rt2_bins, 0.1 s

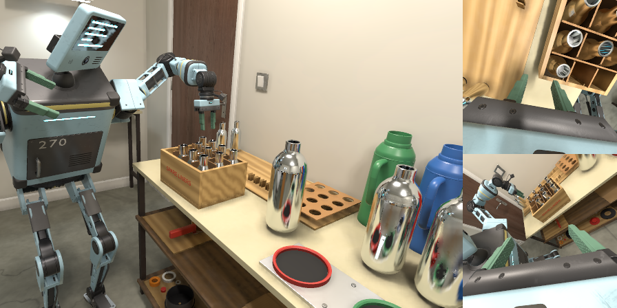R 437 -123 392, -6 88 -48, 84 -21 -50, 110. L 333 517 221, 14 0 -99, -3 -100 0, 48. Base. Camera 1337 -351 542, -66 68 -32, 70 71 8

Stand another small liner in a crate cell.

0 128 128 128 128 128 128 0 118 146 130 128 126 129 144 128 128 128
